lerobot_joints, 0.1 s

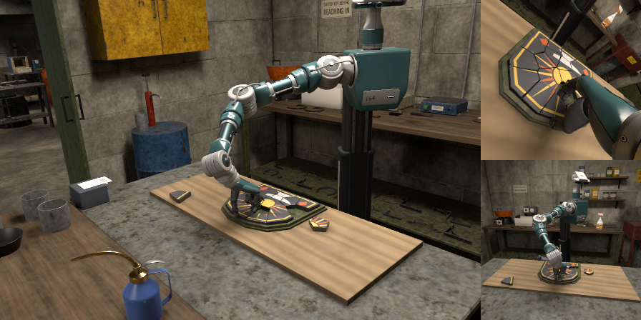R joints 38 76 -61 63 -66 93 39, 341 -512 50, 1 0 -100, -51 86 -1, 50, tips 15 13 124, 24 80 125, 7 75 125, -10 43 56, -22 42 51. Torso joints 775. Base. Camera 1536 -539 636, -95 2 -32, 4 100 -6
{"j1.pos": 38.2, "j2.pos": 75.9, "j3.pos": -61.2, "j4.pos": 63.1, "j5.pos": -65.9, "j6.pos": 92.9, "j7.pos": 38.8, "grip.pos": 52, "thumb_x.pos": 14.5, "thumb_y.pos": 12.9, "thumb_z.pos": 124.4, "index_x.pos": 23.8, "index_y.pos": 80.3, "index_z.pos": 125.3, "middle_x.pos": 6.8, "middle_y.pos": 75.5, "middle_z.pos": 125.4, "ring_x.pos": -10.0, "ring_y.pos": 42.9, "ring_z.pos": 55.7, "little_x.pos": -21.9, "little_y.pos": 41.9, "little_z.pos": 50.6, "t1.pos": 774.9, "forward.pos": 0.0, "left.pos": 0.0, "turn_left.pos": 0.0}

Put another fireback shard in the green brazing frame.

{"j1.pos": 38.2, "j2.pos": 75.8, "j3.pos": -61.2, "j4.pos": 63.1, "j5.pos": -65.9, "j6.pos": 93.0, "j7.pos": 38.8, "grip.pos": 63, "thumb_x.pos": 14.5, "thumb_y.pos": 9.7, "thumb_z.pos": 124.4, "index_x.pos": 23.7, "index_y.pos": 86.8, "index_z.pos": 125.3, "middle_x.pos": 6.8, "middle_y.pos": 82.2, "middle_z.pos": 125.4, "ring_x.pos": -10.0, "ring_y.pos": 41.9, "ring_z.pos": 59.7, "little_x.pos": -21.9, "little_y.pos": 40.9, "little_z.pos": 53.6, "t1.pos": 774.9, "forward.pos": 0.0, "left.pos": 0.0, "turn_left.pos": 0.0}
